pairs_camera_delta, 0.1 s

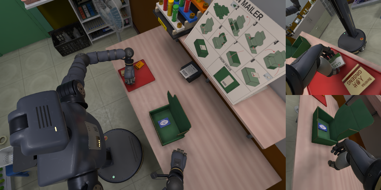R 190 364 873, 25 35 90, 17 -93 32, 29, tips 14 25 125, 21 69 125, 4 69 126, -13 70 122, -27 73 109. L -109 -120 1201, 8 40 91, 10 -91 39, 46, tips 15 -15 124, 21 -76 126, 4 -77 126, -13 -77 122, -28 -72 109. Base. Camera 1926, -7 -40 -91

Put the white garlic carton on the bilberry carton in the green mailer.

R: position x=+0 y=+0 z=+0 rotation rx=+0.0 ry=-0.1 rz=+0.0 grip=+1 thumb thumb_x=+0 thumb_y=+0 thumb_z=+0 index index_x=+0 index_y=+0 index_z=+0 middle middle_x=+0 middle_y=+0 middle_z=+0 ring ring_x=+0 ring_y=+0 ring_z=+0 little little_x=+0 little_y=+0 little_z=+0 | L: position x=+15 y=+3 z=-49 rotation rx=-0.3 ry=-1.4 rz=-3.2 grip=-15 thumb thumb_x=+1 thumb_y=-12 thumb_z=-1 index index_x=-1 index_y=+9 index_z=-1 middle middle_x=+0 middle_y=+5 middle_z=-1 ring ring_x=+0 ring_y=+2 ring_z=+0 little little_x=+0 little_y=+1 little_z=+0 | base forward=+0 left=+0 turn_left=+0.0
